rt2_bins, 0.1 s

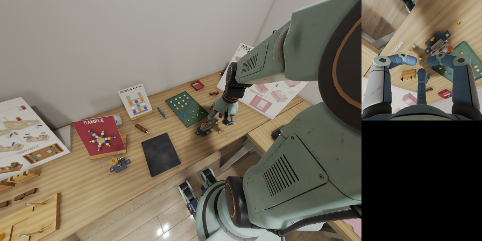R 253 -149 123, 0 0 -100, 96 28 0, 24, tips 0 -20 133, 17 10 133, -18 10 133. Base. Head -28 55. Camera 44 176 605, 51 -27 -82, -47 -88 0

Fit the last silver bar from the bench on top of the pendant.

0 119 114 127 128 128 115 213 128 128 128 128 128 128 128 128 128 128 128 128 128 128
